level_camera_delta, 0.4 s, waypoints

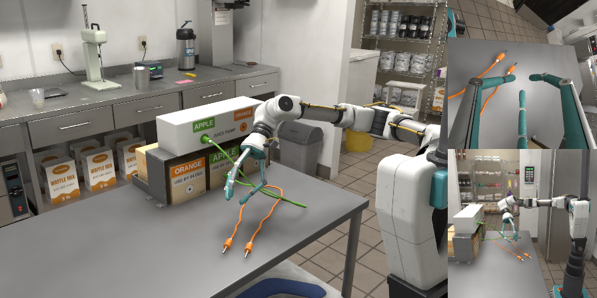R 22 548 997, -40 65 -64, -90 -40 15, 37, tips 0 -25 199, 22 12 199, -22 12 199. Camera 667, 0 37 93, 100 1 0

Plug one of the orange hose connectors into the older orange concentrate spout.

R497577466501481495501t500499500i500500500m500500500
